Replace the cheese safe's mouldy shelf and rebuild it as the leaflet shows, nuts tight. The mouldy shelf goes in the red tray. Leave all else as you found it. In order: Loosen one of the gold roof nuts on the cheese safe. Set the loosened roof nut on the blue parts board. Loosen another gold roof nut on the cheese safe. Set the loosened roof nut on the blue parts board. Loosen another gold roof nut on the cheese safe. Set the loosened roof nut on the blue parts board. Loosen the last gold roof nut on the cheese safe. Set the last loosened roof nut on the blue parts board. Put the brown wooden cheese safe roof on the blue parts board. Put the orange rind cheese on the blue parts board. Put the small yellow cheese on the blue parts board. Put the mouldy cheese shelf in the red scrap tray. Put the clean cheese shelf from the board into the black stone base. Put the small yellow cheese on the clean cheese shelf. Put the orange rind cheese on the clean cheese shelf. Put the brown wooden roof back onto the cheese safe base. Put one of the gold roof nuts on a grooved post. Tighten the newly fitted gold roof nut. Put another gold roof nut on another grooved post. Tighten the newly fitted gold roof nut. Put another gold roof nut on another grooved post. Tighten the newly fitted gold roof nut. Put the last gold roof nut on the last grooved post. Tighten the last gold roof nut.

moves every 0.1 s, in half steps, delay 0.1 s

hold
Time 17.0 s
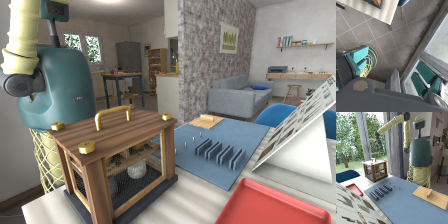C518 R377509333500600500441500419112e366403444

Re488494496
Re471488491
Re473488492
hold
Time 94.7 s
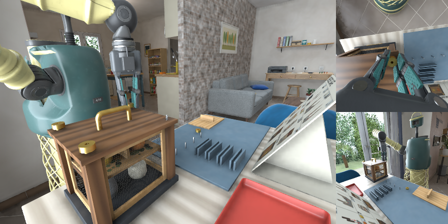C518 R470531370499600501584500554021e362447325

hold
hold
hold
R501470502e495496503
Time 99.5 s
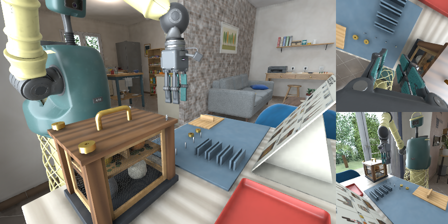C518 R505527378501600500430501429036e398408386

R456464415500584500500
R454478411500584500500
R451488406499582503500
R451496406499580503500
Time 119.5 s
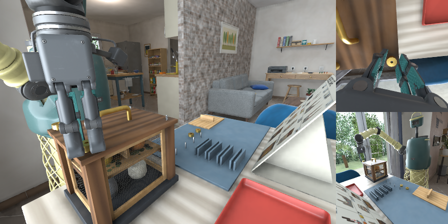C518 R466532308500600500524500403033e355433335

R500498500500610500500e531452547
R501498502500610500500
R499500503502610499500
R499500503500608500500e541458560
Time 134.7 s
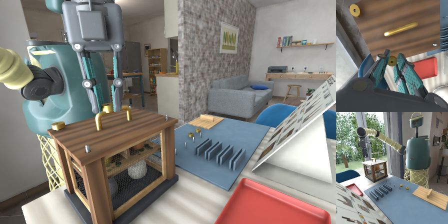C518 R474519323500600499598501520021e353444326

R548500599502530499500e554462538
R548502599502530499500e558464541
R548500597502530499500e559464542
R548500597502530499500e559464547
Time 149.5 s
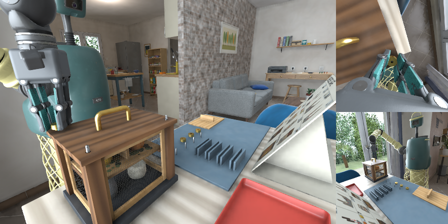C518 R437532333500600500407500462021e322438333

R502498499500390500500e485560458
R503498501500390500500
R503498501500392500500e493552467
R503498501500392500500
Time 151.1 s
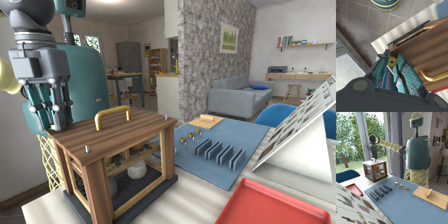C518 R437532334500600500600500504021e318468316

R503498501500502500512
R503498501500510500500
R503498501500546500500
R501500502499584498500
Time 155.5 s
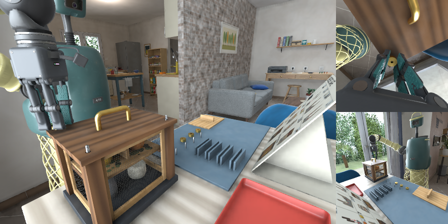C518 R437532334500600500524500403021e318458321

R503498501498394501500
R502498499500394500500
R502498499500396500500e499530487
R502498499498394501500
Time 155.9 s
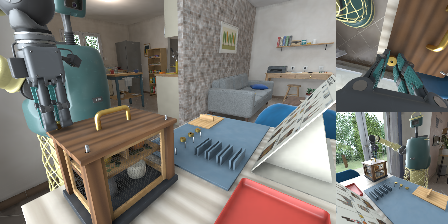C518 R437532334500600500581500441021e318463318

R503498501498394501500e502526487
R503498501498420501500
R502498499500462500500
hold
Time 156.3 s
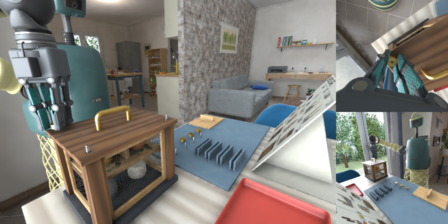C518 R437532334500600500600500503021e318468316

hold
R503498501500502500512
R503498501500512500500
R503498501500546500500
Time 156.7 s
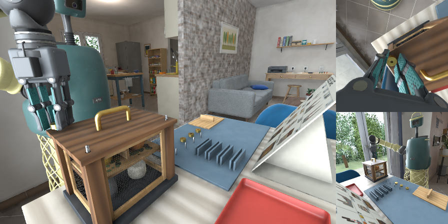C518 R437532333500600500600500500033e318468316

R500500500500582500500
R498498501499600498500e499480510
R499498503499604498500
R501500502501604497500e500476512
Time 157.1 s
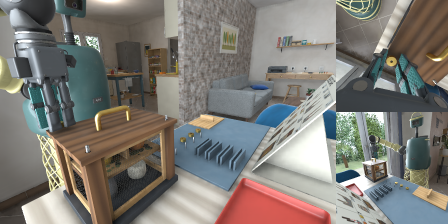C518 R437532333500600500577500436033e318463318

R501500502502604499500
R500498500500604500500e502470515
R500498500500604500500
R501500502501604497500e502466520
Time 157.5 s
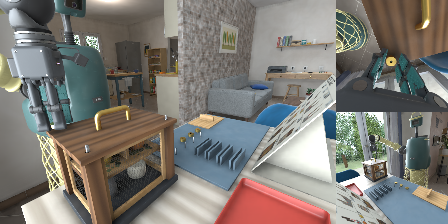C518 R437532333500600500518500402033e318458320

R501498502499604498500
R499498503500604500500e505458525
R501498502502606499500
R500500500502610499500e508454530
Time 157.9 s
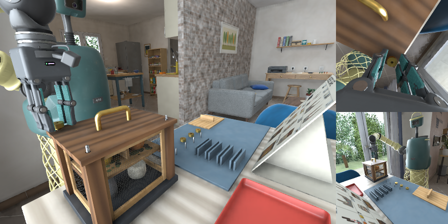C518 R437532333500600500434500425033e320447327

R500498500499610498500e511448535
R501498502499610498500e514444540
R499498503500610500500e519440545
R499500503500610500500
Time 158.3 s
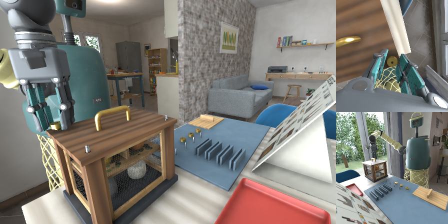C518 R437532333500600500400500500033e323435336

R501500502499608498500e526436554
R501498502499608498500
R498498501502608499500e533438562
R500500500502586499500
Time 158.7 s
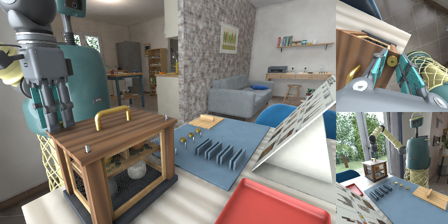C518 R437532333500600500433500574033e330420349

R501500502499540498500
hold
hold
R500498500
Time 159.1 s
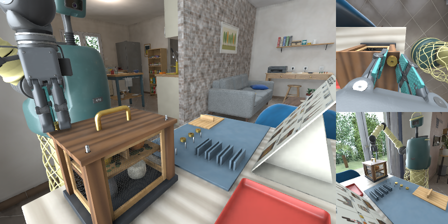C518 R437532333500600500447500585033e332417353

hold
hold
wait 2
R501498502500498500479e498506492
R501498502500488500500e494512485
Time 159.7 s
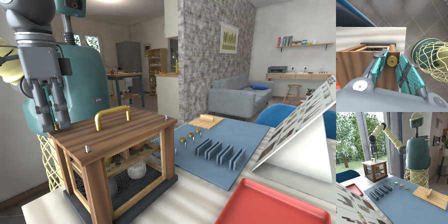C518 R437532333500600500447500584033e332417353

R500500500500452500500e480532465
R502500499501414502500e470554443
R502500499501396502500e468566436
R502500499500390500500e469570437
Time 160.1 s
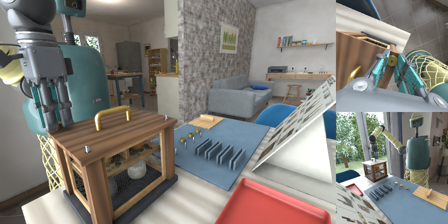C518 R437532334500600500410500544023e326427342

R502500499500388500500e472570442
R503500498500390500500e477566448
R503500498500390500500e482562453
R503498498500390500500e485560458
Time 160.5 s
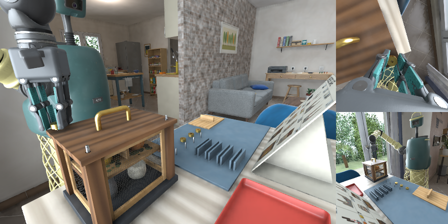C518 R437532334500600500408500462022e321441331

R504498500500390500500
R503498501500390500500e490552467
R503498501500392500500
R503498501500394500500e494546473
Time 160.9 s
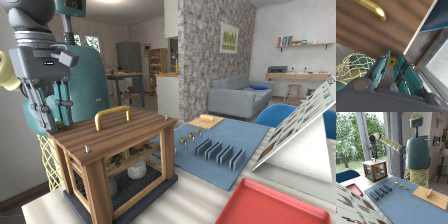C518 R437532333500600501465500406021e319452324

R503498501498394501500
R503498501498394501500e497538479
R503498501500394500500
R503498501500396500500
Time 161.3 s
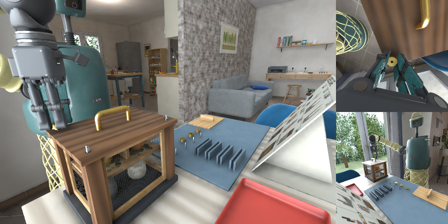C518 R437532333499600500534500406021e319458320

R503498501500394500500e499530487
R503498501500396500500
R503498501500396500500
R503498501498394501500e502526487
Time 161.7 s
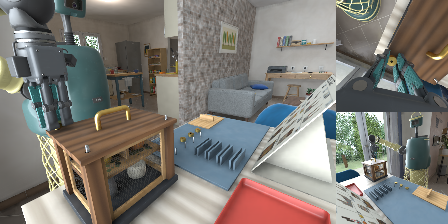C518 R437532333500600500591501458021e318465317

R503498501500418500500
R504498500500462500500
hold
hold
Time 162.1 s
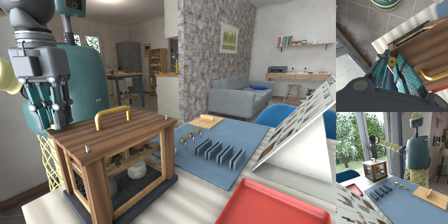C518 R437532333500600500600500504021e318469316

R503498501499502498512
R503498501499510498500
R503498501500546500500
R501500502500582500500
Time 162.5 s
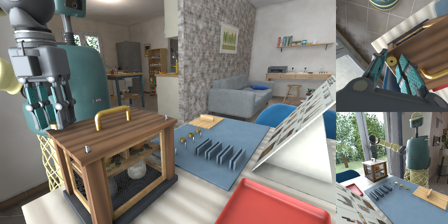C518 R437531333500600500599500488033e318467316

R501500502499600498500e498480508
R501498502501604497500
R500500500502604499500
R500498500500604500500e501472513
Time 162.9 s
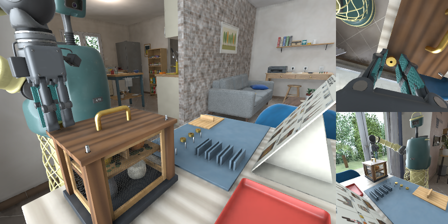C518 R437532333500600500570500429033e318464318

R501498502499604498500
R499500503501604497500e500470516
R499500503502604499500
R500498500500606500500e505464520
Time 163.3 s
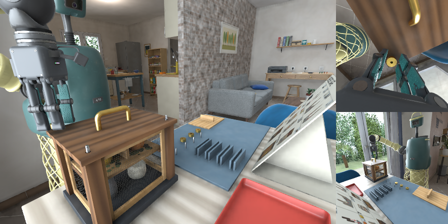C518 R437532333500600500488500401033e319455322

R501498502500606500500
R501498502499608498500e506456527
R501498502499608498500
R499500503502608499500e508450534
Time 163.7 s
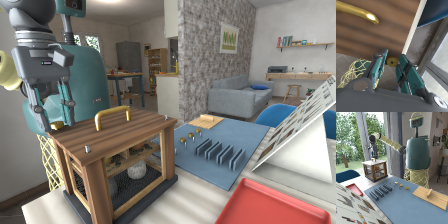C518 R437532333500600500419500441033e320445328

R498500501502610499500e512448537
R500498500499610498500e515442542
R501498502499608498500
R501498502502608499500e524438553
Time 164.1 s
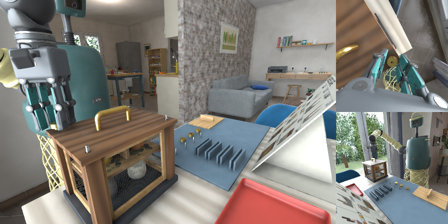C518 R437532333500600500401500510033e323436335

R501498502502610499500e527438556
R500500500500608500500e532436560
R498500501500584500500
R499498503499540498500
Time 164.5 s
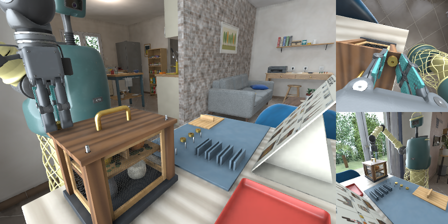C518 R437532333500600500443500582033e331419350

hold
R499500498500500500500
hold
R502498503500498500479e500504496
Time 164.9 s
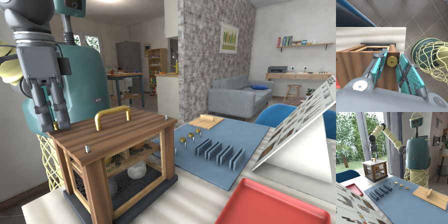C518 R437532333500600500447500585033e331418351

R501498502500496500500e499506494
R500500500498472501500e489520481
R500500500498430501500
R499500498500402500500e467562438
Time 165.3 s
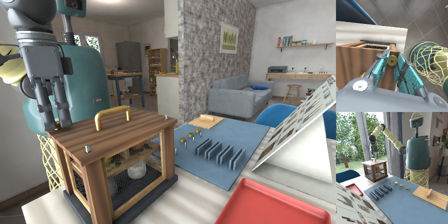C518 R437531334500600500427500568023e328423347

R501500497500392500500e467570434
R501500497500390500500e472570440
R503500498498390501500e479568447
R503500498498388501500
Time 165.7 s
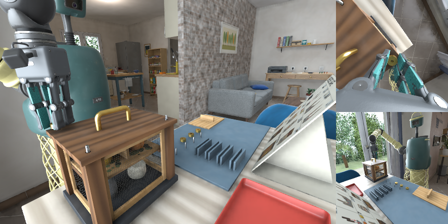C518 R437531334500600500400500493023e322437334

R503500498500388500500e487560457
R503498498500390500500e491558459
R503498498498392501500e495552466
R505498497498394501500
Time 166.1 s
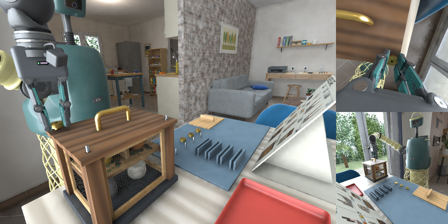C518 R437531334500600500430500428023e319447327

R506498499498396501500e497544474
R506498499498396501500
R506498499499394498500
R504498500499394498500e496536481
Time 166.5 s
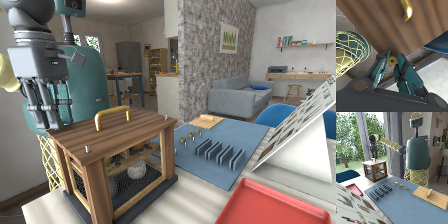C518 R436531333499600500502500400023e319456322

R505498501500394500500
R505498501500394500500e502534483
R505498501500394500500
R505498501500394500500
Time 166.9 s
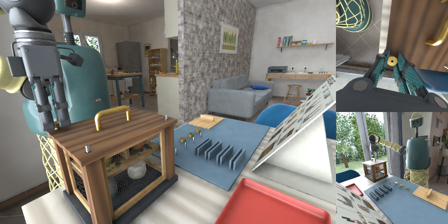C518 R437531333499600500573501432023e318463318

R505498501500394500500e500526488
R504498502500400500500
R504498502502436499500
R504498502500474500500
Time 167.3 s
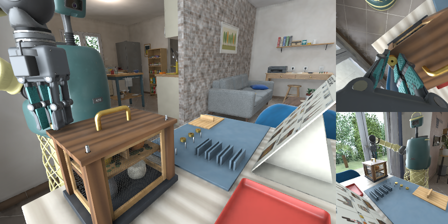C518 R437531333500600500600500502023e318469316

R504498502500494500500
hold
R504498502500500500510
R504498502500502500500
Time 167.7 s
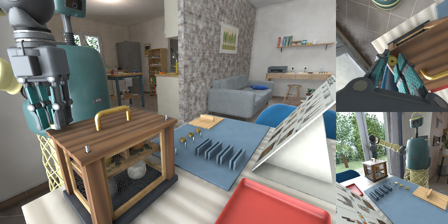C518 R437531333500600500600500504025e318469316

R502498503500510500500
R501500502502542499500
R501500502502580499500e500488504
R501500502500598500500
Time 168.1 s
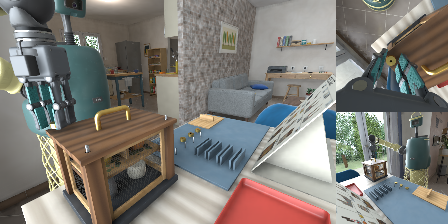C518 R437531333500600500596500472033e318467316

R499500503500604500500
R499498503499604498500e497478511
R500498500499604498500
R500500500502604499500
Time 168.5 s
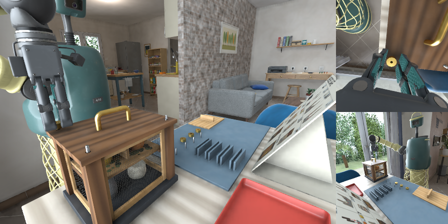C518 R437531334500600500556500417033e318463318

R501498502501604497500e500470516
R499498503499604498500
R500498500500604500500e504466519
R500498500502604499500
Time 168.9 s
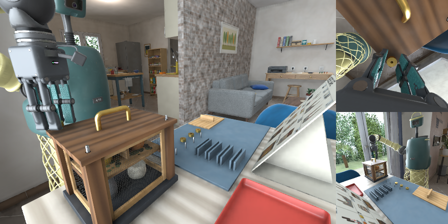C518 R437531333500600500470500404033e319454323

R501500502501604497500e504460523
R499498503500606500500
R501498502500608500500e511450531
R501500502499608498500
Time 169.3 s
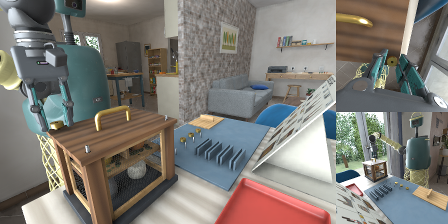C518 R437531333500600500410500456033e320444329

R498500501501608497500e512446541
R498498501502608499500e516444544
R501498502500608500500e522440547
R501500502500608500500e526436554
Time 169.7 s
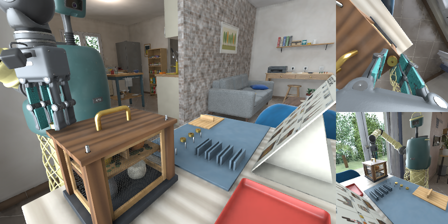C518 R437531333500600500407500536033e324431339

R501500502499610498500e530434561
R500498500499594498500
R500498500500550500500
hold
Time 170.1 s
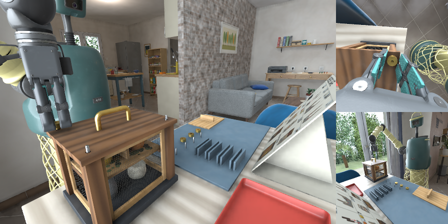C518 R437531334500600500447500585033e330420350

hold
hold
R502498503500498500479
R501498502500488500500e491512489
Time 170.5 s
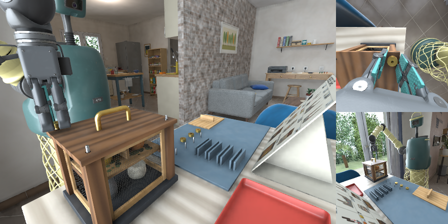C518 R437531333500600500446500584027e330420350

R500500500500450500500e477534465
R501500502500412500500e469556446
R503500501500396500500e468566440
R503500501500390500500e471570441
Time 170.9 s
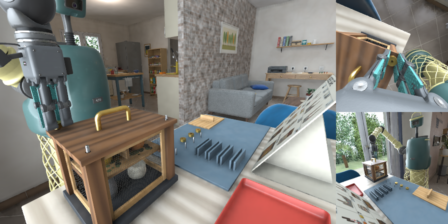C518 R437531333500600500410500544021e325430340

R503498501500388500500e475566445
R503498501500388500500e480564449
R503498501500390500500e484562456
R503498501500390500500
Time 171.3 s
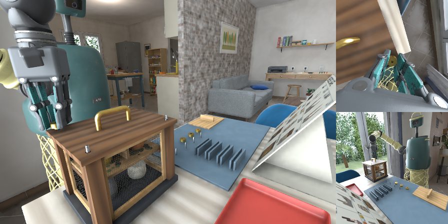C518 R437531333500600500407500462021e320443329

R503498501500392500500e492554466
R503498501498392501500
R503498501500394500500e497546474
R504498500498394501500
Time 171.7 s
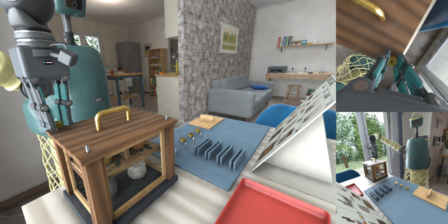C518 R437531333500600500463500407021e318454323

R503498501498394501500e499538478
R503498501498394501500
R503498501500394500500e499534482
R503498501500394500500
